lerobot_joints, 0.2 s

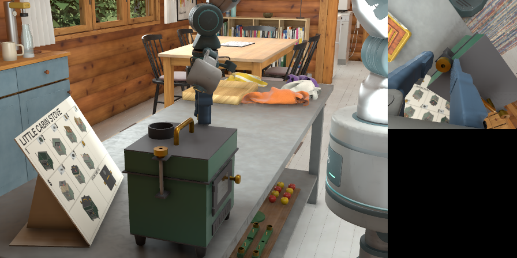R joints -12 26 112 0 41 1, 519 100 258, 1 0 -100, -19 98 0, 41. Torso joints 241. Base. Camera 479 1291 590, 5 -96 -29, -100 -5 0
{"j1.pos": -11.7, "j2.pos": 26.0, "j3.pos": 112.0, "j4.pos": -0.4, "j5.pos": 41.4, "j6.pos": 0.7, "grip.pos": 45, "t1.pos": 240.8, "forward.pos": 0.0, "left.pos": 0.0, "turn_left.pos": 0.0}

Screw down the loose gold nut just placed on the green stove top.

{"j1.pos": -11.3, "j2.pos": 25.2, "j3.pos": 113.3, "j4.pos": -0.1, "j5.pos": 41.4, "j6.pos": -30.1, "grip.pos": 45, "t1.pos": 240.8, "forward.pos": 0.1, "left.pos": 0.0, "turn_left.pos": 0.0}
